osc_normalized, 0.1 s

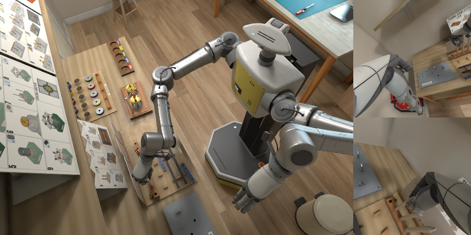R 739 163 1017, 0 0 -100, 87 50 0, 0, tips 17 39 134, 17 63 135, 7 47 75, -11 44 67. L 425 441 1285, 0 0 -100, -97 -26 0, 104, tips 9 10 133, 25 -112 135, 6 -113 136, -11 -113 131. Base. Camera 658 530 2061, -15 -50 -85, -91 41 -8

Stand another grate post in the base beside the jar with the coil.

[0.000, 0.000, 0.000, 0.000, 0.000, 0.000, 1.00, 0.000, 0.000, 0.000, 0.000, 0.000, 0.000, 0.000, 0.000, -0.006, 0.000, 0.003, -0.007, 0.000, 0.000, 0.000, 0.000, 0.000, 0.000, -1.00, 0.000, 0.000, 0.000, 0.000, 0.000, 0.000, 0.000, 0.000, 0.000, 0.000, 0.000, 0.000, 0.000, 0.000, 0.000]
